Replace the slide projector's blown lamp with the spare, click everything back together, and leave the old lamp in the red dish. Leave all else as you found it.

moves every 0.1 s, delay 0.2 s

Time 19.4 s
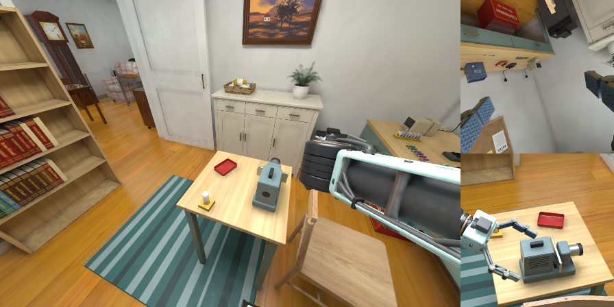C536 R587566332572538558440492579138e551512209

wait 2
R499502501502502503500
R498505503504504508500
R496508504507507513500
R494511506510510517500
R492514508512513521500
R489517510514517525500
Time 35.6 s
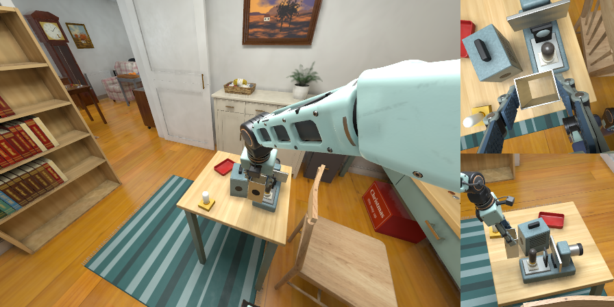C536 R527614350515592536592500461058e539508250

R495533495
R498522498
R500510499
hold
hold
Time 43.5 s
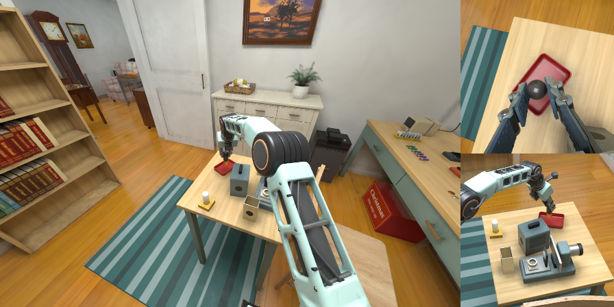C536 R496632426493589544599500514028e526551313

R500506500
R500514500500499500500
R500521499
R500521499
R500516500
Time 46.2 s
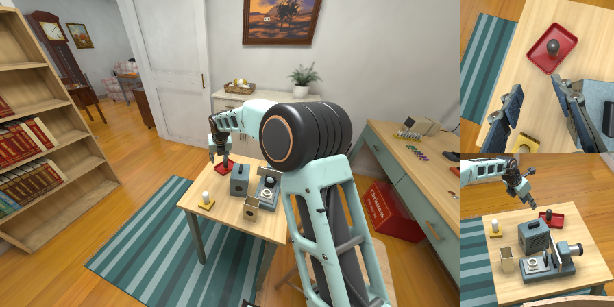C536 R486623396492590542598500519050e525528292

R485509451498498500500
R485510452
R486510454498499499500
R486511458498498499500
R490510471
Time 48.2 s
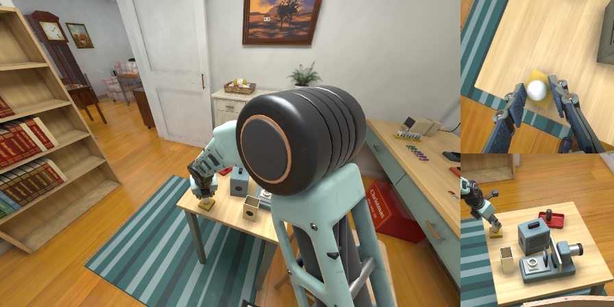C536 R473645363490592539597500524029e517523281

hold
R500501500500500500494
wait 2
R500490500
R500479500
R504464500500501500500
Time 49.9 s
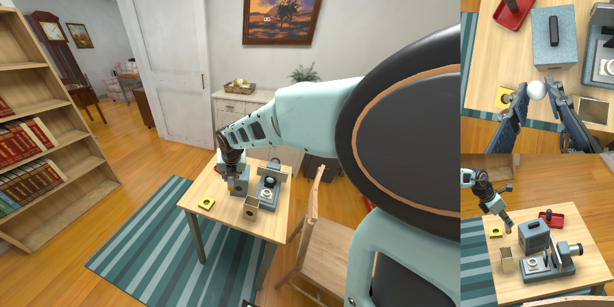C536 R508618365501592539600501496028e534512264

R553501503500514499500
R550502503500512499500
R546503502500511500500
R534505501500508500500
R521506501500505499500
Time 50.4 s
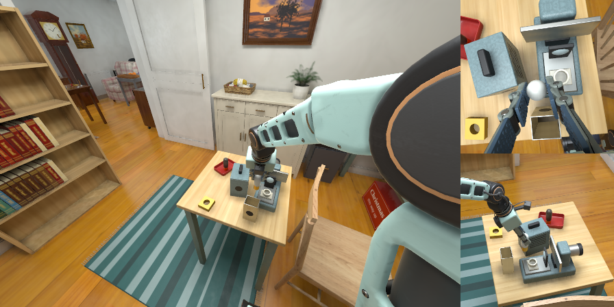C536 R537619366511592538596500472028e538511264

R509504500500503499500
R502502500
hold
hold
R499504500
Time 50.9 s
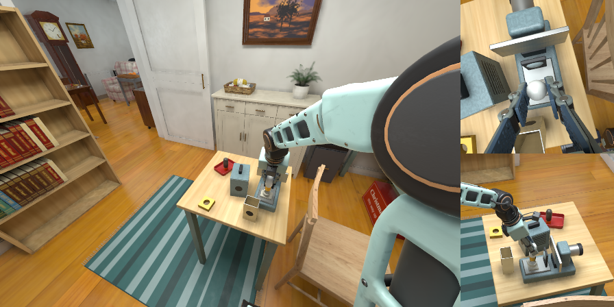C536 R545621366514592537594500465028e539512265

R499510500
R500515501
R500517500
R500516500
R500515499
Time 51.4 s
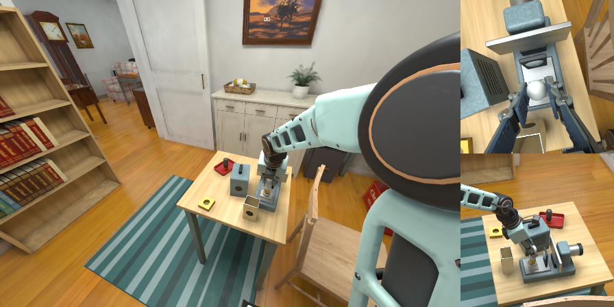C536 R544627367514592537594500465028e538513268

R500513500
R499515500
R500516500
hold
hold
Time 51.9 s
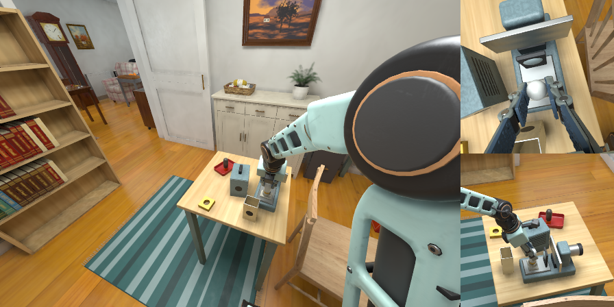C536 R545629368514591539594500465028e537514271

R500507500
R500500500
R500498500
hold
hold
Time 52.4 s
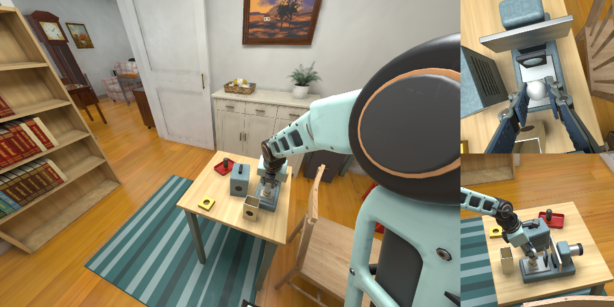C536 R545629366514592537594500465028e538513269

R500499500500500500521
hold
hold
hold
R500501500
hold
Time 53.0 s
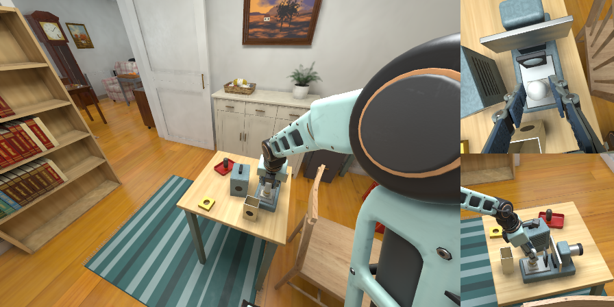C536 R545629367514592537594500465050e538513269

hold
hold
R499490500
R498479498500500500529
R491470491
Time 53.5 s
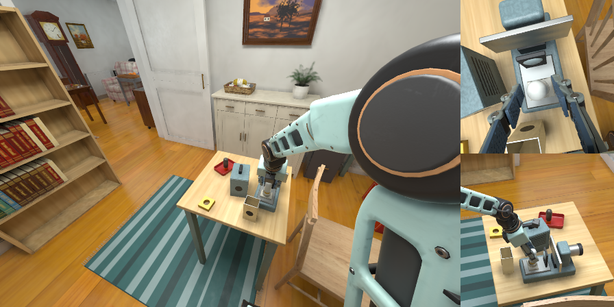C536 R545628366514592537594500465050e538513268

R483471482
R474488472500501500500
R468508466499502500500
R467519467499502500500
R470520470499502500500
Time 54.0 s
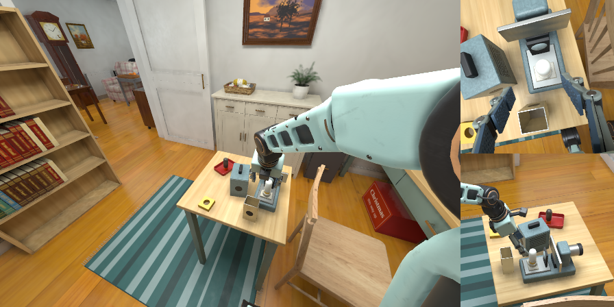C536 R533619355514592537593500463079e538509256

R478515477
R485510484
R492505492
hold
R500501500
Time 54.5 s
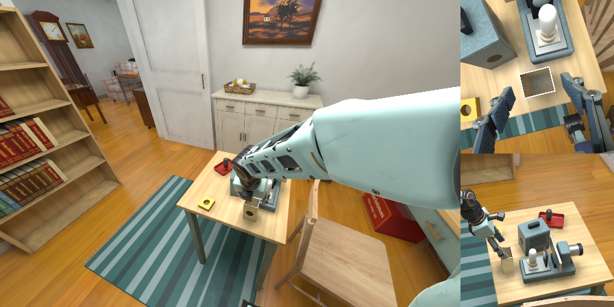C536 R523626344515592536592500462079e536509253

hold
hold
R502504504
R503509508
R503516509
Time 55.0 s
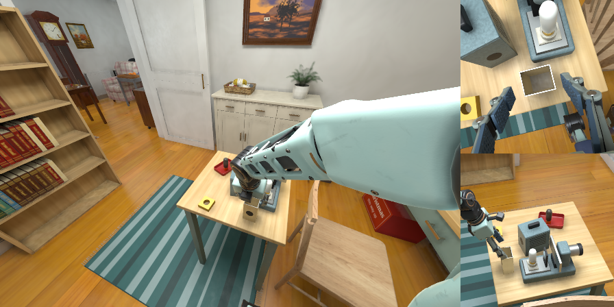C536 R523627345515592536592500462079e536509254

R503520507
R502518504
R500513501501501501474
R500508499
R500505500500500500500
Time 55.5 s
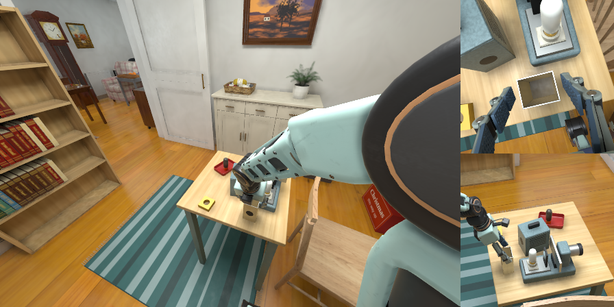C536 R524636348515592536592501461078e533511262

R500503500
hold
hold
R500502500500500500494
hold
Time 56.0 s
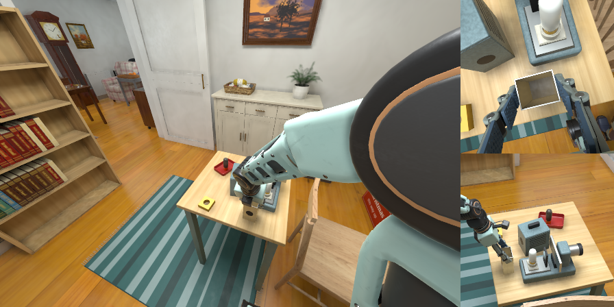C536 R524637348515592536592501461058e533511262

hold
R499492500
R500480500
R501465500
R502456502
R504450505
R508450508
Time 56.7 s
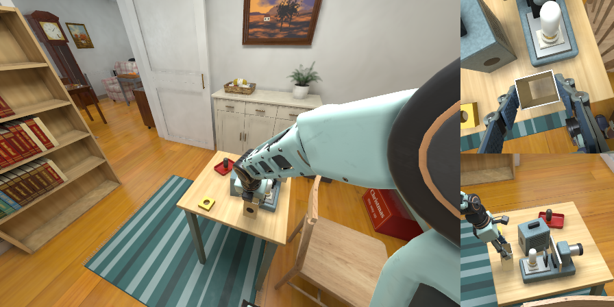C536 R524626348514592536592501461058e537509254

R514452513
R518455518
R523461523
R528467526
R531478528
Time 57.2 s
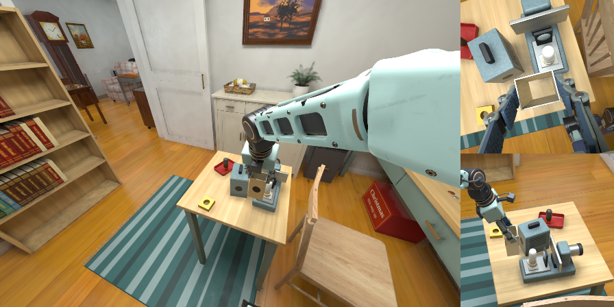C536 R531599355514592536592501461058e540508248

R529490527
R518504518
R507512507
R502509501
hold
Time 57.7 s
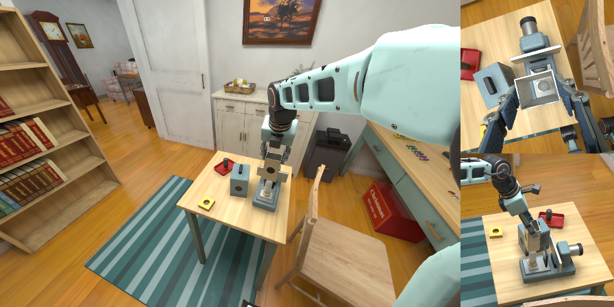C536 R544594366514592536592501461058e540509256

hold
hold
R499509499500501500500
R499519499
R499528500
